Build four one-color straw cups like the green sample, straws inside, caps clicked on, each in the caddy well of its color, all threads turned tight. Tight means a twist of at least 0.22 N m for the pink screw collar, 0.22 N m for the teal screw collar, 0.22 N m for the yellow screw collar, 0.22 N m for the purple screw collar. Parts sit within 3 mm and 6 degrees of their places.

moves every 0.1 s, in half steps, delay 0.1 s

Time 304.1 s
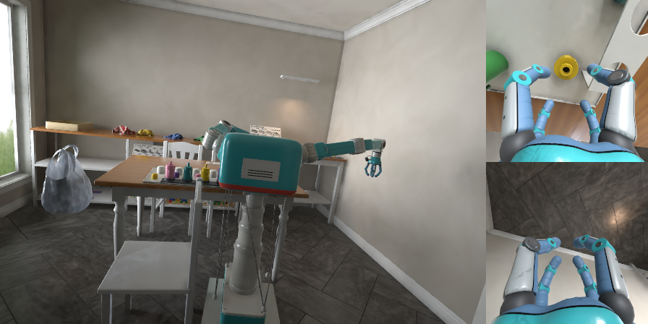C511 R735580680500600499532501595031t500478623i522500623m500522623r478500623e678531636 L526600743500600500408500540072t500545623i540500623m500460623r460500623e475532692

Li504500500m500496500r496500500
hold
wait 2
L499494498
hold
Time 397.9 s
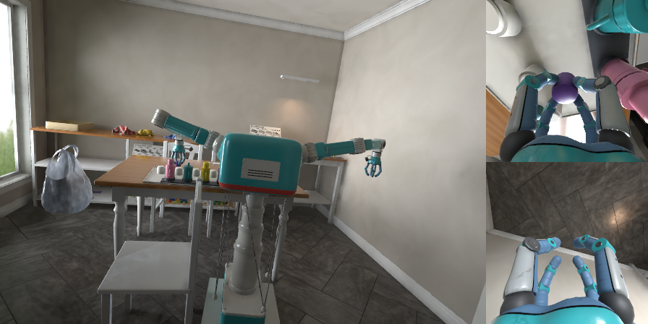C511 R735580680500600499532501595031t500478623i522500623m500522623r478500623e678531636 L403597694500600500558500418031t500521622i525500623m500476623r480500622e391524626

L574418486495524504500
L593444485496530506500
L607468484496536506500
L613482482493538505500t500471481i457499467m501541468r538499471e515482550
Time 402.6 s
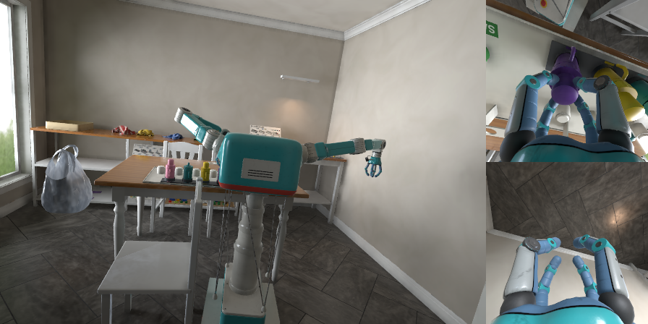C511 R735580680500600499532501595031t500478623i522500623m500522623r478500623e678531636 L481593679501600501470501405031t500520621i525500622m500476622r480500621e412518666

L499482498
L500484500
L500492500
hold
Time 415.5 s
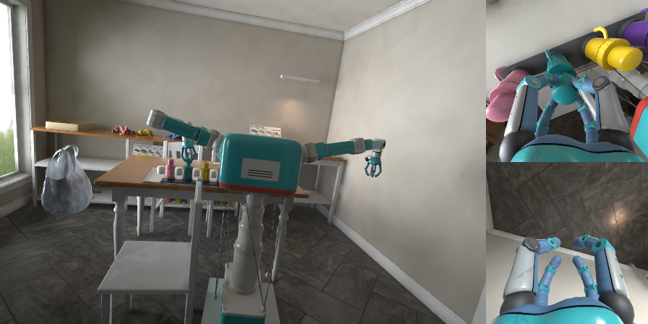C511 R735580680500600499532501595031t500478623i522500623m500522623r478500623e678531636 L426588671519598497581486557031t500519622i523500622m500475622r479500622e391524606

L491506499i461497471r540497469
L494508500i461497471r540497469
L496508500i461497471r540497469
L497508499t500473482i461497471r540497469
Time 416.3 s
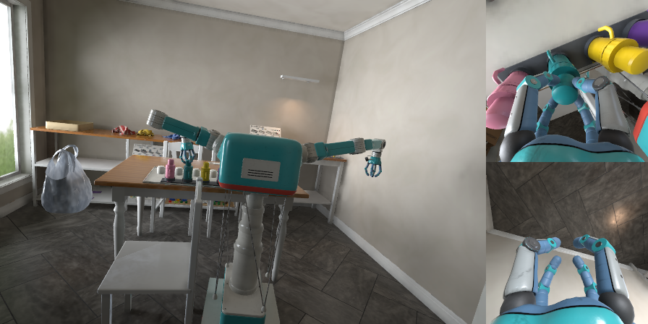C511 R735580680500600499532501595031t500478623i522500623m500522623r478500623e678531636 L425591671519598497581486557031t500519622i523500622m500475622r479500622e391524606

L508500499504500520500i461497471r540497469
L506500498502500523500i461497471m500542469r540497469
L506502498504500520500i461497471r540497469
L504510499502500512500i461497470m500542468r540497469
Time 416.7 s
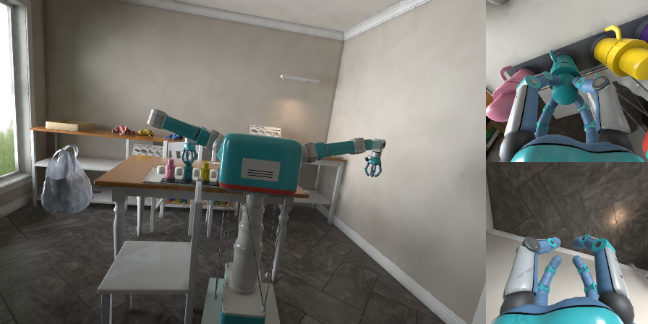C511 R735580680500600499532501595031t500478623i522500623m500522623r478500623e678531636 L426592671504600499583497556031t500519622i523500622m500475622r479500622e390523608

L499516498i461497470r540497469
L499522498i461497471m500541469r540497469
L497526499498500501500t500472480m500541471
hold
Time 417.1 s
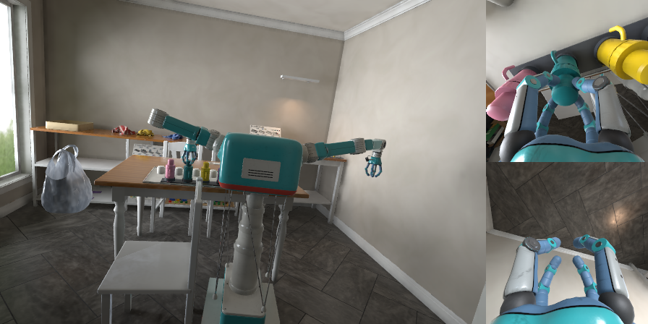C511 R735580680499600500532500595031t500478623i522500623m500522623r478500623e679531636 L426593671500600501583500556031t500519622i523500621m500474621r479500622e390523610

L497520499
L497508499
L497496499499500498500
L499488498
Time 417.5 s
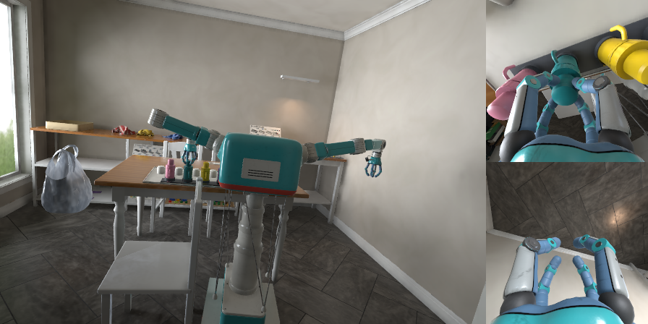C511 R735580680500600499532501595031t500478623i522500623m500522623r478500623e679531636 L426592671499600500583501556031t500519621i523500621m500474622r479500622e390523610

L499482498
L499484498
hold
hold
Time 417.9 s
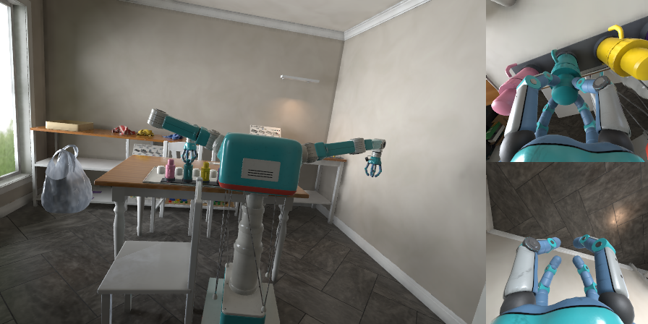C511 R735580680500600500532501595031t500478623i522500623m500522623r478500623e678531636 L426590671500600500583500556031t500519621i523500621m500474622r479500622e391523609

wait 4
L502502499500516500500
L502506499500528500500
L499508498500522500500
L499510498
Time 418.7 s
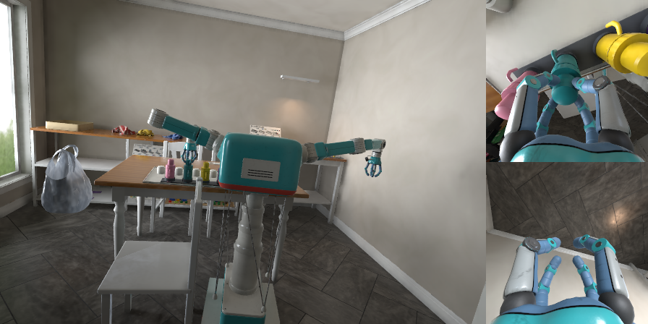C511 R735580680500600500532501595031t500478623i522500623m500522623r478500623e678531636 L426591671500600500588500547031t500519621i523500621m500474622r479500622e391523609

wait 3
Lt500478487i468500481m500534480r533500479
Lt500492497i488500496m500513496r513500495
Lt500501500i501500500m500500501r499500500
Lt500502500i501500500m500498500r498500500
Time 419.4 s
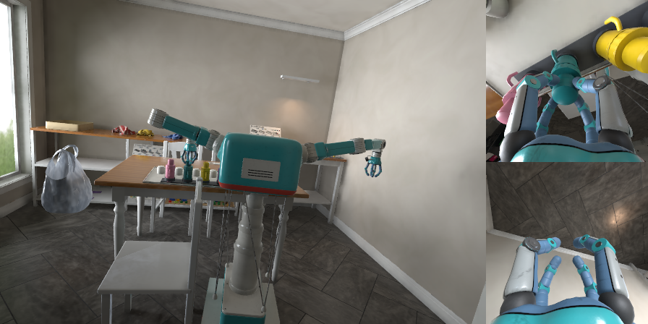C511 R735580680500600500532501595031t500478623i522500623m500522623r478500623e678531636 L426592671500600500590500544033t500520622i524500622m500474622r478500622e391523610

L499502498t500502500i502500500m500497500r498500500
Lt500503500i503500500m500496500r497500500
Lt500511500i509500500m500491500r490500500
Lt500511500i509500500m500493500r490500500
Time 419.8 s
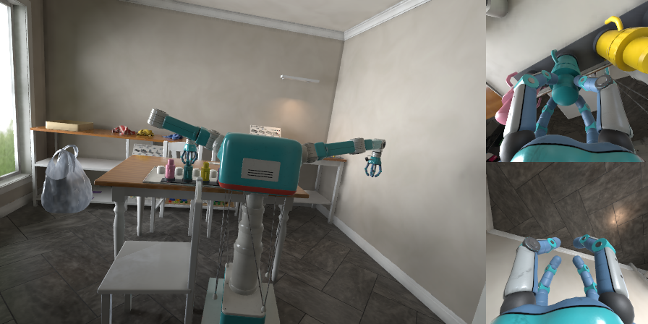C511 R735580680500600499532501595031t500478623i522500623m500522623r478500623e678531636 L426593671500600500590500544043t500526622i528500622m500469623r473500623e390523610

Lt500508501i506500501m500497501
hold
Lt500501501
hold
hold
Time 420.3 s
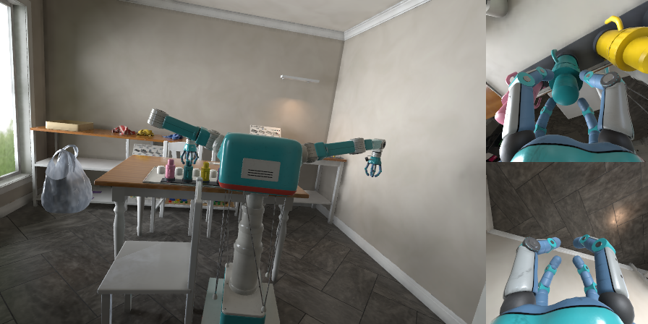C511 R735580680500600500532501595031t500478623i522500623m500522623r478500623e678531636 L426593671500600500590500544054t500534623i534500623m500466624r465500623e390523610

R500480500 L500484500
R500458500 L500468500
R499440498 L499448498
R499432498 L499432498
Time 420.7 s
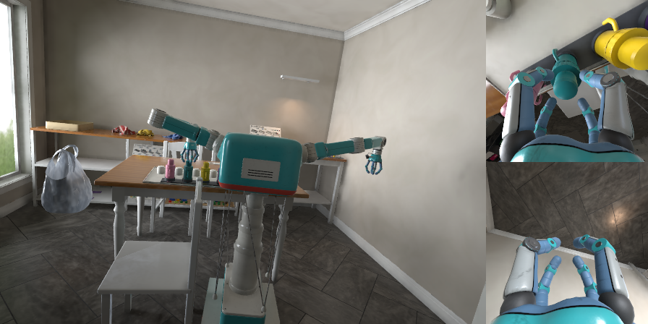C511 R735574680500600500532501595031t500478623i522500623m500522623r478500623e678530637 L426588671500600500590500544054t500534623i534500623m500466624r465500623e391523609

R500444500 L500422500
R500464500 L500418500e500502500
R500482500 L500428500e500502504
L501442497e498502507
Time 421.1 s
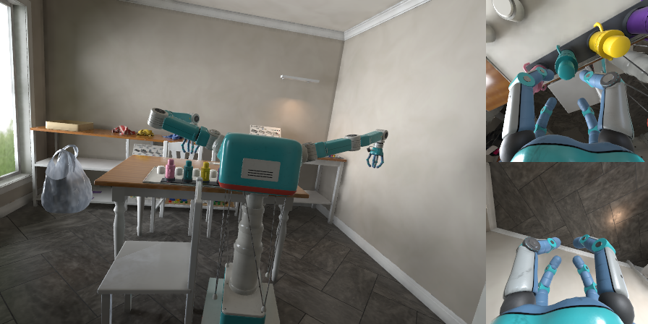C511 R735564680499600500532501595031t500478623i522500623m500522623r478500623e675527644 L426571671500600500590500544054t500534623i534500623m500466624r465500623e391523607

L501458497
R501498497 L500472500
L500486500
R500498500502500499500
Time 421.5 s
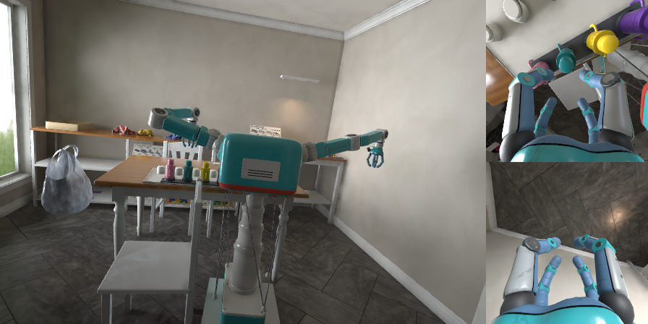C511 R735564680500600499532501595031t500478623i522500623m500522623r478500623e674527645 L426564671500600500590500544054t500534623i534500623m500466624r465500623e391523609

hold
hold
hold
hold
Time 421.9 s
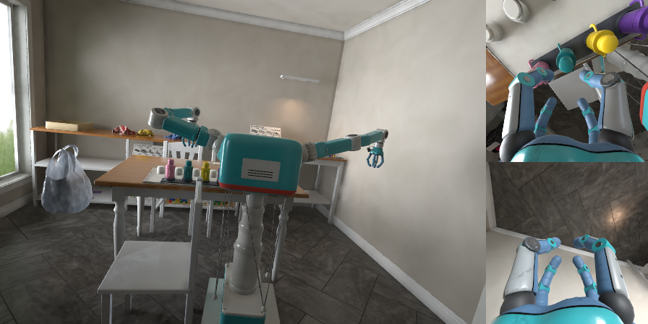C511 R735564680500600500532500595031t500478623i522500623m500522623r478500623e675527643 L426563671500600500590500544054t500534623i534500623m500466624r465500623e391522609

hold
R501498502 L500500500
R501498502
hold
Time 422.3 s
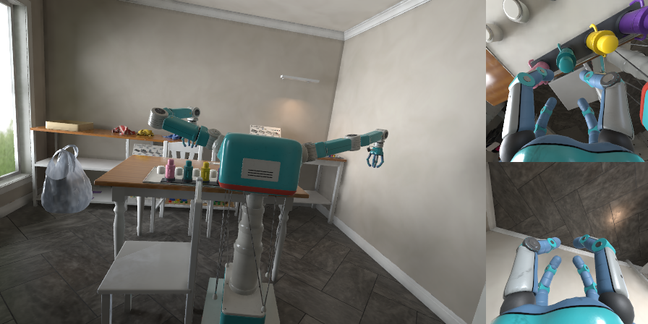C511 R735564681500600500532500595031t500478623i522500623m500522623r478500623e675527644 L426564671500600500590500544054t500534623i534500623m500466624r465500623e391522609

hold
hold
hold
hold
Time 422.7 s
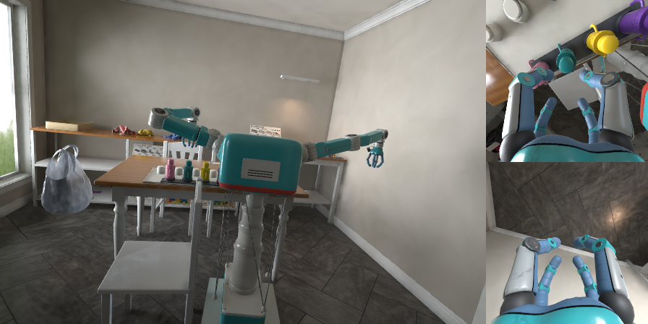C511 R735564681500600500532500595031t500478623i522500623m500522623r478500623e675527644 L426564671500600500590500544054t500534623i534500623m500466624r465500623e391522609

hold
hold
hold
hold
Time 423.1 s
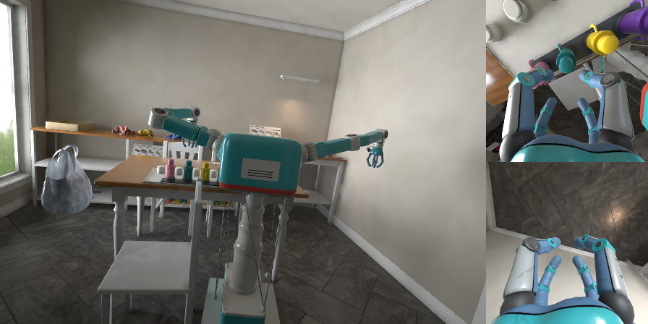C511 R735564681500600500532500595031t500478623i522500623m500522623r478500623e675527644 L426564671500600500590500544054t500534623i534500623m500466624r465500623e391522609

hold
hold
hold
hold
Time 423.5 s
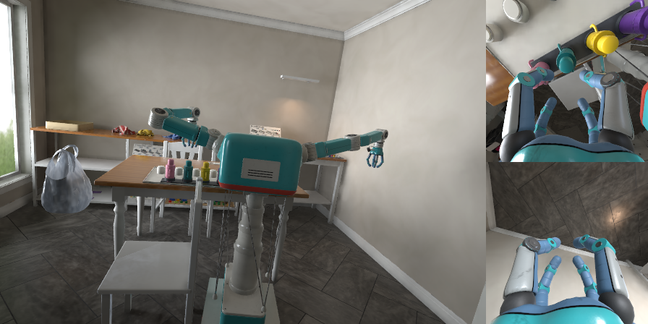C511 R735564681500600500532500595031t500478623i522500623m500522623r478500623e675527644 L426564671500600500590500544054t500534623i534500623m500466624r465500623e391522609

done
